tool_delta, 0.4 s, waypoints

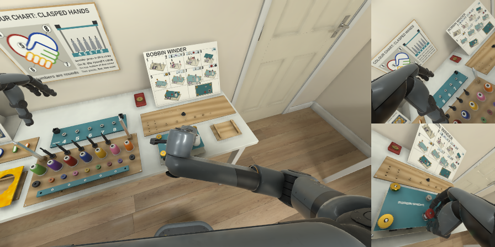R -4 559 330, 1 100 0, 25 -1 97, 21, tips 15 25 122, 26 73 125, 6 53 117, -13 41 61. L -436 320 319, -1 100 0, 9 0 -100, 96, tips 17 13 122, 29 -106 123, 6 -107 125, -18 -107 121. Base. Head -5 52. Camera 646, 0 79 62, 100 0 0

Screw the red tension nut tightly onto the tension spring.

R506504479500500498510t502499501i500497499m500520508r500499504 L499497502500501501500 B500500501 E499500
